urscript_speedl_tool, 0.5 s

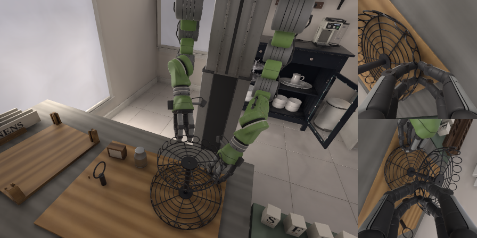R 42 432 481, 9 77 -63, 18 -64 -75, 0, tips 20 -1 144, 18 7 146, -18 4 147, -18 -4 144. L 171 581 434, -38 91 -18, 82 42 39, 0, tips 19 7 145, 18 -6 146, -18 -6 146, -18 8 146. Base. Camera 614, 3 59 81, 100 -6 0

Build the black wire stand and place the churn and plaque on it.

speedl(in_tool([0.001, -0.020, 0.026, 0.00, 0.00, 0.00]), a=5) # right
rq_move(255) # right
set_thumb([0.000, 0.000, 0.000]) # right
set_index([0.000, -0.002, -0.002]) # right
set_middle([0.000, -0.002, -0.002]) # right
set_ring([0.002, -0.002, 0.002]) # right
speedl(in_tool([0.000, 0.000, 0.000, 0.00, 0.00, 0.00]), a=5) # left
rq_move(255) # left
set_thumb([0.000, 0.000, 0.000]) # left
set_index([0.004, 0.002, 0.000]) # left
set_middle([0.002, -0.001, 0.002]) # left
set_ring([0.004, -0.002, 0.000]) # left
set_base([0.000, 0.000, 0.000])
